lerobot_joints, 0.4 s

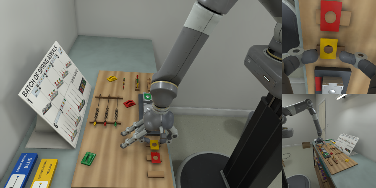R joints -21 54 -9 110 20 20 -10, 528 114 36, 0 0 -100, 100 -5 0, 37, tips 0 -32 158, 30 124 157, 0 29 160, -30 125 157. Torso joints 916. Base. Camera 686 673 708, -12 -79 -60, -99 9 8
{"j1.pos": -21.3, "j2.pos": 54.1, "j3.pos": -8.8, "j4.pos": 110.3, "j5.pos": 19.5, "j6.pos": 20.2, "j7.pos": -9.8, "grip.pos": 24, "thumb_x.pos": 0.0, "thumb_y.pos": -31.6, "thumb_z.pos": 157.6, "index_x.pos": 30.3, "index_y.pos": 124.5, "index_z.pos": 157.1, "middle_x.pos": 0.0, "middle_y.pos": 28.9, "middle_z.pos": 160.0, "ring_x.pos": -30.3, "ring_y.pos": 124.9, "ring_z.pos": 156.8, "t1.pos": 916.5, "forward.pos": 0.0, "left.pos": 0.0, "turn_left.pos": 0.0}

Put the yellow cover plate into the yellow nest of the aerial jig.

{"j1.pos": -20.6, "j2.pos": 56.1, "j3.pos": -8.0, "j4.pos": 109.3, "j5.pos": 20.1, "j6.pos": 18.7, "j7.pos": -9.7, "grip.pos": 24, "thumb_x.pos": 0.0, "thumb_y.pos": -31.3, "thumb_z.pos": 157.7, "index_x.pos": 30.3, "index_y.pos": 124.7, "index_z.pos": 157.6, "middle_x.pos": 0.0, "middle_y.pos": 29.0, "middle_z.pos": 159.9, "ring_x.pos": -30.3, "ring_y.pos": 124.3, "ring_z.pos": 157.6, "t1.pos": 916.5, "forward.pos": 0.0, "left.pos": 0.0, "turn_left.pos": 0.0}
